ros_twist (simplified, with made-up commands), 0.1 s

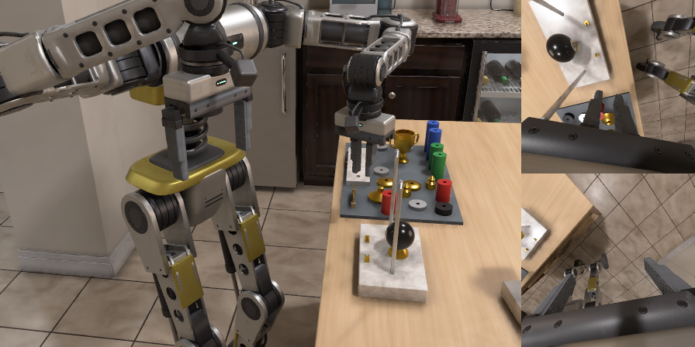R 393 -320 366, 0 0 -100, 0 -100 0, 110. L 384 111 177, 1 4 -100, -100 -2 -1, 19. Camera 886 -790 668, -59 68 -44, 76 65 -3

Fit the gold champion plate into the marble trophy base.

right_twist: {linear: {x: 0.000, y: 0.000, z: 0.000}, angular: {x: 0.00, y: 0.00, z: 0.00}}
right_gripper: {position: 0.110}
left_twist: {linear: {x: -0.111, y: 0.149, z: -0.120}, angular: {x: 0.01, y: 0.00, z: 0.59}}
left_gripper: {position: 0.019}
